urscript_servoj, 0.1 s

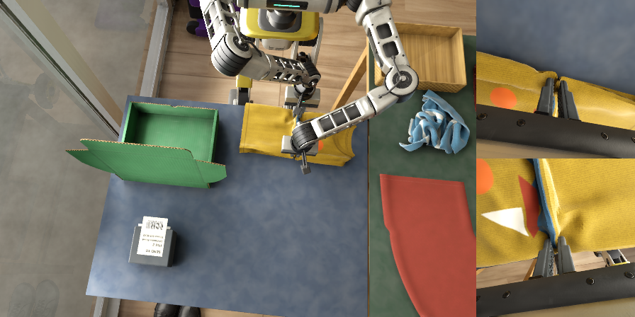R joints 105 -13 -122 104 86 -57 118, 304 84 17, 17 0 -98, -2 -100 0, 8. L joints 86 23 -104 87 -90 75 -118, 453 80 17, -6 0 -100, -2 -100 0, 9. Torso joints 379. Base. Camera 855 -78 1220, -29 -3 -96, -8 100 0
servoj([1.8290, -0.2253, -2.1325, 1.8165, 1.5057, -0.9882, 2.0553]) # right
rq_move(235) # right
servoj([1.4980, 0.4021, -1.8232, 1.5141, -1.5676, 1.3173, -2.0523]) # left
rq_move(235) # left
set_torso([0.379])
set_base([0.000, 0.000, 0.0000])

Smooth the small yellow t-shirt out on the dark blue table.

servoj([1.8240, -0.2253, -2.1353, 1.8115, 1.5060, -0.9868, 2.0508]) # right
rq_move(237) # right
servoj([1.4941, 0.4019, -1.8247, 1.5089, -1.5656, 1.3163, -2.0571]) # left
rq_move(237) # left
set_base([0.000, 0.000, -0.0001])
